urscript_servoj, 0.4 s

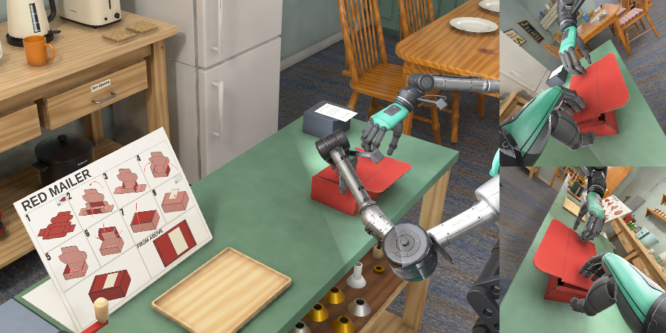R joints 62 55 -57 107 92 -55 -28, 499 -107 910, 6 16 -99, 38 91 17, 49, tips 15 15 125, 21 79 125, 4 79 125, -12 79 121, -28 81 109. L joints 53 41 -41 98 88 -70 -40, 513 90 910, 4 -17 -98, -23 96 -17, 48, tips 15 -15 124, 21 -78 125, 4 -79 126, -12 -79 122, -27 -81 109. Torso joints 233. Base. Camera -76 1454 1805, 47 -72 -50, -83 -55 1
servoj([1.0756, 0.9636, -0.9948, 1.8644, 1.6071, -0.9589, -0.4944]) # right
rq_move(125) # right
set_thumb([0.015, 0.015, 0.125]) # right
set_index([0.021, 0.079, 0.125]) # right
set_middle([0.004, 0.079, 0.125]) # right
set_ring([-0.012, 0.079, 0.121]) # right
set_little([-0.028, 0.081, 0.109]) # right
servoj([0.9167, 0.7214, -0.7126, 1.7121, 1.5412, -1.2279, -0.6985]) # left
rq_move(127) # left
set_thumb([0.015, -0.015, 0.124]) # left
set_index([0.021, -0.078, 0.125]) # left
set_middle([0.004, -0.079, 0.126]) # left
set_ring([-0.012, -0.079, 0.122]) # left
set_little([-0.027, -0.081, 0.109]) # left
set_torso([0.233])
set_base([0.000, 0.000, 0.0000])

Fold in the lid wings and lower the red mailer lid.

servoj([1.0718, 0.9461, -0.9893, 1.8103, 1.6439, -0.9732, -0.5664]) # right
rq_move(127) # right
set_middle([0.004, 0.078, 0.125]) # right
servoj([0.8167, 0.8516, -0.6747, 1.9382, 1.4495, -1.0590, -0.4310]) # left
rq_move(77) # left
set_thumb([0.015, -0.006, 0.124]) # left
set_index([0.021, -0.088, 0.125]) # left
set_middle([0.004, -0.087, 0.126]) # left
set_ring([-0.012, -0.088, 0.122]) # left
set_little([-0.027, -0.090, 0.109]) # left
set_torso([0.234])
set_base([0.000, 0.000, -0.0003])
